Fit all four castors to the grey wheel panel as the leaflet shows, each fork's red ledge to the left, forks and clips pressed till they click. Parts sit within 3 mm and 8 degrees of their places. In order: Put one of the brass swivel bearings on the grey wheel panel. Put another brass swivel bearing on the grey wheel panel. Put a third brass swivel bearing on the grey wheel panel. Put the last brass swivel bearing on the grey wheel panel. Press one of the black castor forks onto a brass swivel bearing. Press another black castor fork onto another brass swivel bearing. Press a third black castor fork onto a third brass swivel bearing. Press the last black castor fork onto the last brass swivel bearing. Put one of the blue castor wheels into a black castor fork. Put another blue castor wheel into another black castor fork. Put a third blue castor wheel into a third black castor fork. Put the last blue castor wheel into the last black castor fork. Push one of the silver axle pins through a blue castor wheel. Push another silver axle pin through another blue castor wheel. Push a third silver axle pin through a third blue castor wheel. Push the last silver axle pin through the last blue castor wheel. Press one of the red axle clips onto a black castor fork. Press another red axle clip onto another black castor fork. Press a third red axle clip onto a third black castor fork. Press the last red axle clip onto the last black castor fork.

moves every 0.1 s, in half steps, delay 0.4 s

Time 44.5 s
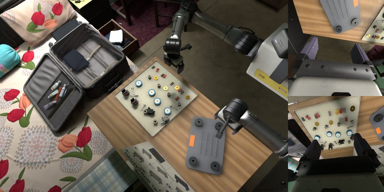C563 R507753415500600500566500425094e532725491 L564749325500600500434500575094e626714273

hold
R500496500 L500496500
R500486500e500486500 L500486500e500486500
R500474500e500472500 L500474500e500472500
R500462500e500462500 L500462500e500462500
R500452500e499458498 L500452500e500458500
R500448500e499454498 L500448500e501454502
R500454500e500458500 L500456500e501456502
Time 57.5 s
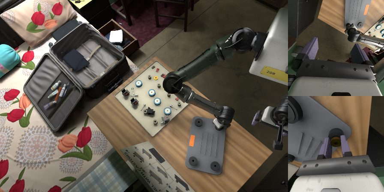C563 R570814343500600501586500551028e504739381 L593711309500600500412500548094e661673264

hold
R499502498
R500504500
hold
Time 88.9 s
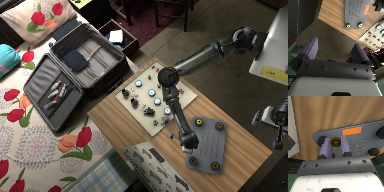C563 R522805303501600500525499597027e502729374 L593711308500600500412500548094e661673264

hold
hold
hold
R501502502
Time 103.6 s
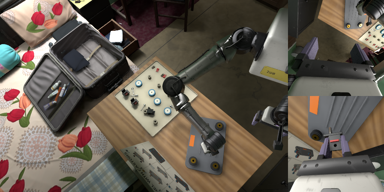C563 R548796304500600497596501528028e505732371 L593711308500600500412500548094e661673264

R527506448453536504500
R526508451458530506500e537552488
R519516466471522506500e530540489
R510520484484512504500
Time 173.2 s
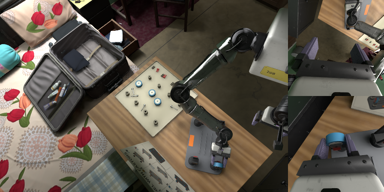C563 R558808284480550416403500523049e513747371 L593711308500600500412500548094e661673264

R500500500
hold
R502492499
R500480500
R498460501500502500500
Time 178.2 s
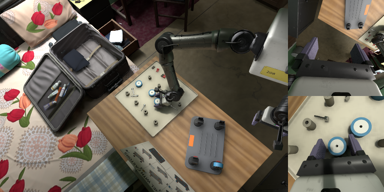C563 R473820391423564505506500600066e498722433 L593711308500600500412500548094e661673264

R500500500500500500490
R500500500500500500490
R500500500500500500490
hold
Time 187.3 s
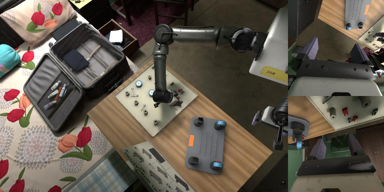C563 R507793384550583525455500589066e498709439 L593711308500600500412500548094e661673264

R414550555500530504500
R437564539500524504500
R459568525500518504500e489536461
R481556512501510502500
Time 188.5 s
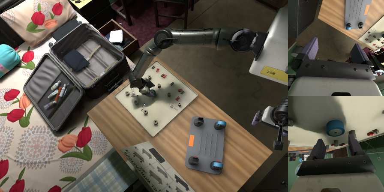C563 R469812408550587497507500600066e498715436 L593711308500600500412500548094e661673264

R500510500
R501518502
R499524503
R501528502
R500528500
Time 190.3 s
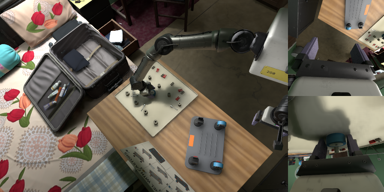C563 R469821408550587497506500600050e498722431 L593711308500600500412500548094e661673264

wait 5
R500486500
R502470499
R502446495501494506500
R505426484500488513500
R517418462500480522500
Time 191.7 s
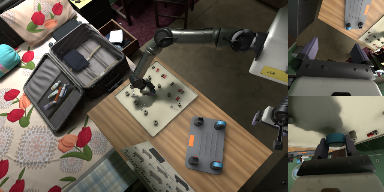C563 R469810406545589499502500600049e498713439 L593711308500600500412500548094e661673264

R550486391487462540500
R552494391483460542500
R553498388481458541500
R553500388476456541500
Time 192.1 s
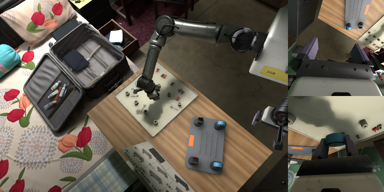C563 R479796387517598504476500597049e500705445 L593711308500600500412500548094e661673264

R552498386472456541500e484528443
R554496385468458539500e487534439
R553494383466458535500e490538440
R556498386464458532500
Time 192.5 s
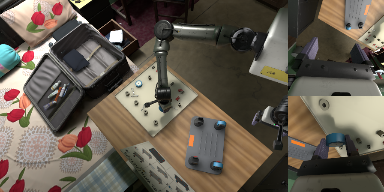C563 R489795366490599494452500587049e498708439 L593711308500600500412500548094e661673264

R558496385463460528500
R561496386464462525500
R561496386465464520500
R559498387466466517500
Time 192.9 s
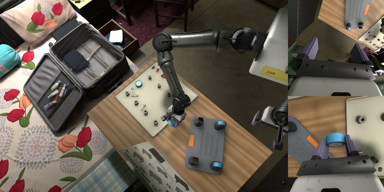C563 R501794341469589466426500567049e495716427 L593711308500600500412500548094e661673264

R558502390469470514500
R551506402473476509500
R543512422481482507500
R526516451488490504500
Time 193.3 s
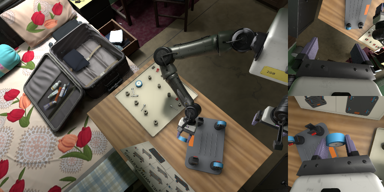C563 R516793313470567432409501540049e496730409 L593711308500600500412500548094e661673264

R511518474495494503500
R501514493
R499506498500500500500
R498502501
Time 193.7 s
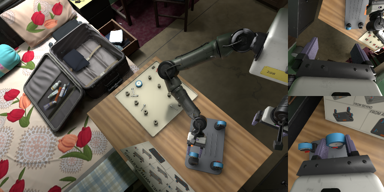C563 R527794295478552418403500525049e500738398 L593711308500600500412500548094e661673264

hold
hold
hold
hold
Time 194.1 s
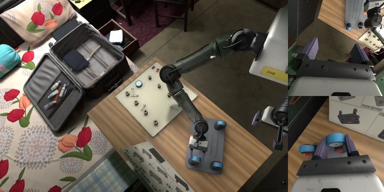C563 R529797291480550416403500523049e502741396 L593711308500600500412500548094e661673264

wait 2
R498502501
R498506501
R498510501502502499500
R500512500
R500512500
R500512500
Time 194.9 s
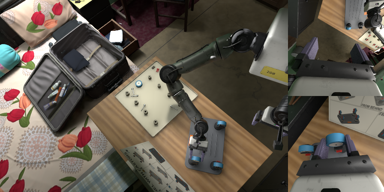C563 R528797291480550416403500523049e502741396 L593711308500600500412500548094e661673264

R500510500
R500510500
R500510500
R500512500
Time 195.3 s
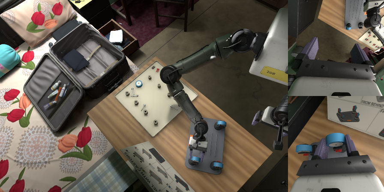C563 R528800292479551416403500524049e502742396 L593711308500600500412500548094e661673264

R500512500
R500512500
R500510500
R500510500
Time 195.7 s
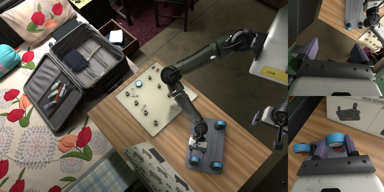C563 R528802292479551416403500524049e503744395 L593711308500600500412500548094e661673264

R500510500
R500512500
R500512500
R500512500
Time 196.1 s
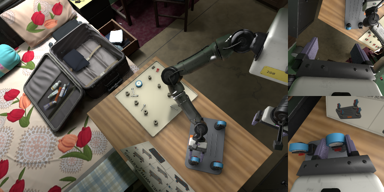C563 R528804292480551416403500524049e504745395 L593711308500600500412500548094e661673264

R500510500
R500510500
hold
hold
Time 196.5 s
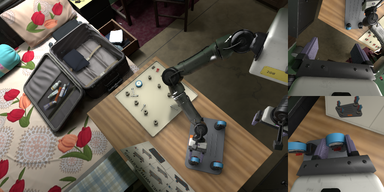C563 R528807291480551416403500524049e505746395 L593711308500600500412500548094e661673264

R500502500500500500512
Re497494495
hold
hold
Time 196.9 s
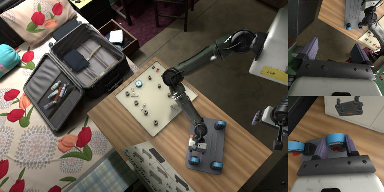C563 R528809291479551416403500524049e505747395 L593711308500600500412500548094e661673264

hold
hold
R500498500
R500486500
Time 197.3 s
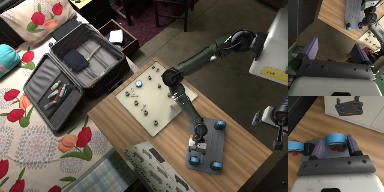C563 R528809291479551416403500524061e505747394 L593711308500600500412500548094e661673264

R501470502
R499442503
R492422511500502500505
R466430544503508501500
R443454583503516501500
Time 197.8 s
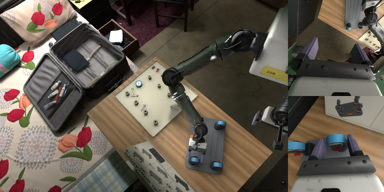C563 R528807291479551416403500524061e505746394 L593711308500600500412500548094e661673264

R433474606502522499500
R428488611502526499500
R427496609504528498500
R427498609504530498500
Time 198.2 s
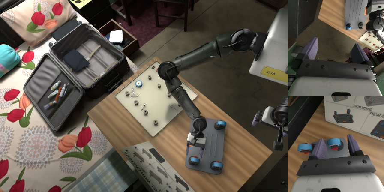C563 R522792301474551418405500530061e498735405 L593711308500600500412500548094e661673264

R427500611504532498500
R427502611504534498500
R427502609504534498500
R427502611503536496500
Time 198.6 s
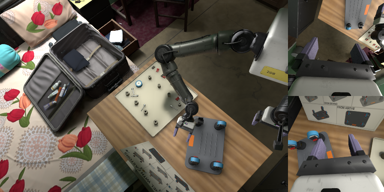C563 R508790322461553425411500546066e497728420 L593711308500600500412500548094e661673264

R427502613503538496500
R426500614504538498500
R427500613503538496500
R429502612503538496500
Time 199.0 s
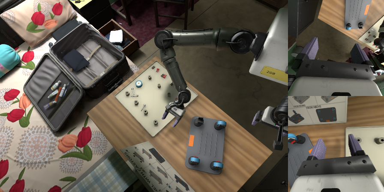C563 R492790346444556439426500567066e498718436 L593711308500600500412500548094e661673264

R429502612503538496500
R430502614503538496500
R430500614503536496500
R430504614503534496500e515472526 Le498500501
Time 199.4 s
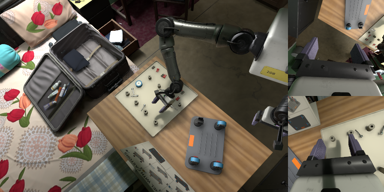C563 R474790374430559460451500587066e502704449 L593711308500600500412500548094e661673264

R431510611501532497500
R433518610500532496500
R438536608502528495500
R442552597501524497500
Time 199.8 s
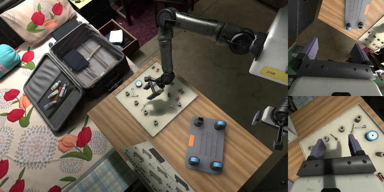C563 R458791399423561481476500597066e505696454 L593711308500600500412500548094e661673264

R456566572501522497500
R473574548501516497500
R488562524500510500500
R497542508500506500500
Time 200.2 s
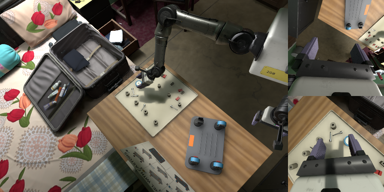C563 R444798422423563497497500600066e505698454 L593711309500600500412500548094e661673264

R502522499
hold
hold
hold
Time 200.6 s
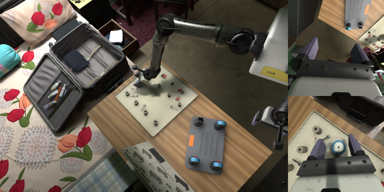C563 R440811429423564504506501600066e502707449 L593711308500600500412500548094e661673264

hold
R500504500
R501508502
R501516502
R501524502
R502528499
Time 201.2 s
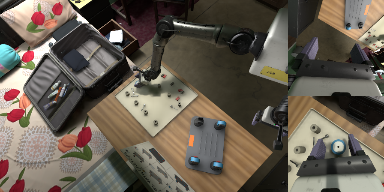C563 R440812428424564505506500600066e502708449 L593711308500600500412500548094e661673264

R502526499
R500520500
R500512500
R500506500
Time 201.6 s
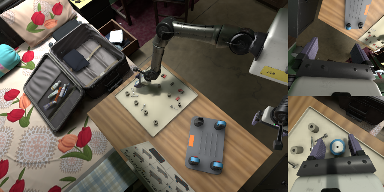C563 R440816429424564505506500600066e501712446 L593711308500600500412500548094e661673264

hold
hold
R500500500500500500460
R500500500500500500460
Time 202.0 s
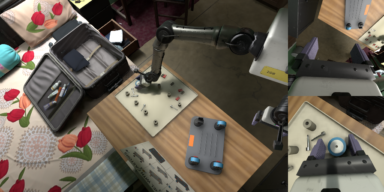C563 R440820429424564505506500600066e501714445 L593711308500600500412500548094e661673264

R500500500500500500460
hold
R500500500500500500460
R500498500500500500460
R500500500500500500490
R500500500500500500490
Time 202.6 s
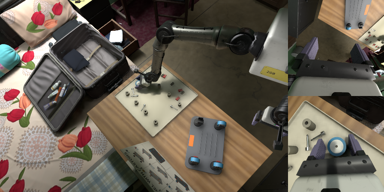C563 R440820429424564505506500600063e501715445 L593711308500600500412500548094e661673264

R500500500500500500490
hold
hold
hold
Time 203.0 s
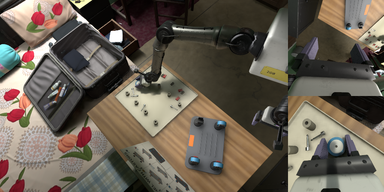C563 R440820429424564505506500600049e501714445 L593711308500600500412500548094e661673264

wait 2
R500488500
R502470499
R506446495501494493500
R515428486500488487500
R535422467500480478500
R559424448501474470500
R579442431502470465500e523434533
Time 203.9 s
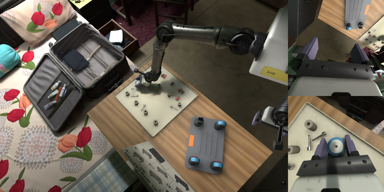C563 R440817429424564505506500600049e501712446 L593711308500600500412500548094e661673264

R591462422505466462500
R597478417508462458500
R599490416511460456500
R600498415516458456500
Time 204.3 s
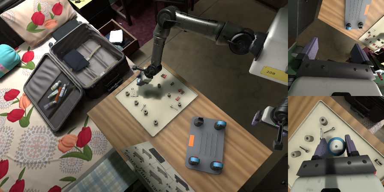C563 R448801422434575496493499600049e505695455 L593711308500600500412500548094e661673264

R604502418519458454500
R605504420522458455500
R604504422526456458500
R602502423531456460500
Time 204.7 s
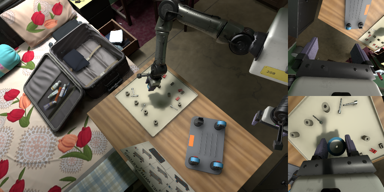C563 R468795405462591487467499594049e506687455 L593711308500600500412500548094e661673264

R601500424535456462500
R599500425535458467500
R596500424535460471500e487626412
R594500425536462475500e492618392
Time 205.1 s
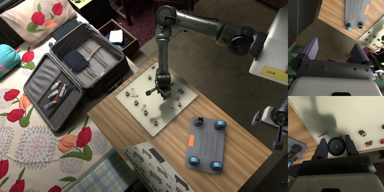C563 R490795388495600497438499579049e502695450 L593711308500600500412500548094e661673264

R592498424537464479500
R593500426535468485500
R592502429532470488500e512562364
R581506434527476491500e508526370
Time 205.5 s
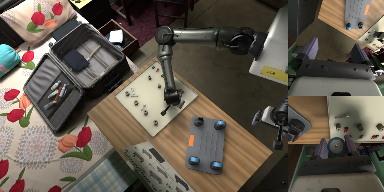C563 R514795370518594529415500552049e499726430 L593711309500600500412500548094e661673264

R561508444518482495500e510510392
R539514467512490496500e509506430
R521518485505496497500e506502463
R509512495
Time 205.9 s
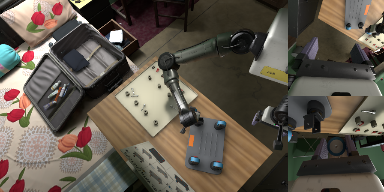C563 R532795357518583553405500533049e501740409 L593711308500600500412500548094e661673264

R502504499
hold
hold
hold
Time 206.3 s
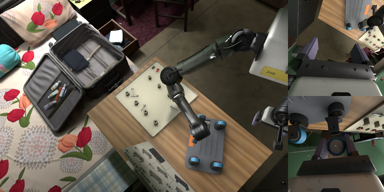C563 R542798348515577562403500524049e503742392 L593711308500600500412500548094e661673264

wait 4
R500502500
R497506499
R497510499e497494495
R498512501e496492493
R498512501e499494494
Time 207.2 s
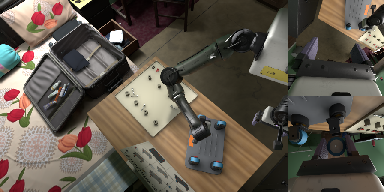C563 R542798348515577562403500524049e503742392 L593711308500600500412500548094e661673264

R500510500e500496496
R500510500
R499512498
R500512500
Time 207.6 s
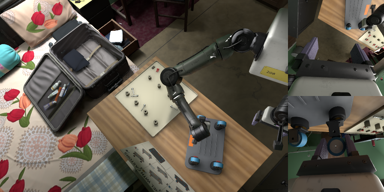C563 R542801348515577562403500524049e502741391 L593711308500600500412500548094e661673264

R502510499
R500510500
R500512500
R500512500
